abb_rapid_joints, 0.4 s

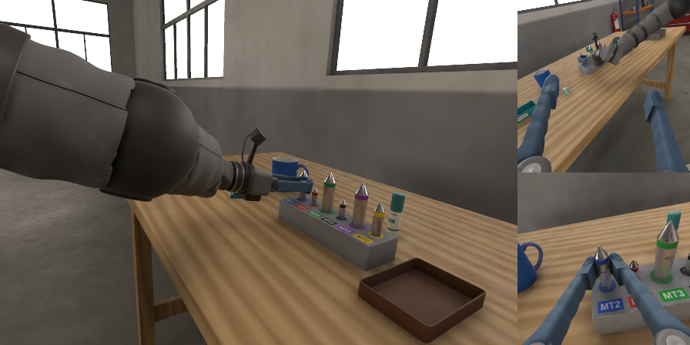R joints 71 6 -100 65 14 -78 -54, 801 -4 85, 98 -9 -19, -9 -100 1, 15. L joints -35 34 48 131 -80 76 -101, 352 332 203, 62 -77 -13, -75 -55 -37, 124. Camera 325 -519 286, 54 80 -25, 83 -55 5
T_ROB_R: MoveAbsJ [71.2,5.7,-99.7,64.8,13.7,-77.9,-53.6], vmax, fine, tool0;
T_ROB_R: g_MoveTo 15.1;
T_ROB_L: MoveAbsJ [-34.6,33.5,47.9,131.0,-80.5,76.2,-101.2], vmax, fine, tool0;
T_ROB_L: g_MoveTo 124.0;

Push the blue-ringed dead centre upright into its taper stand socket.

T_ROB_R: MoveAbsJ [69.7,4.5,-100.8,61.7,11.9,-76.1,-52.2], vmax, fine, tool0;
T_ROB_R: g_MoveTo 0.3;
T_ROB_L: MoveAbsJ [-34.5,33.6,47.8,130.9,-80.5,76.2,-101.2], vmax, fine, tool0;
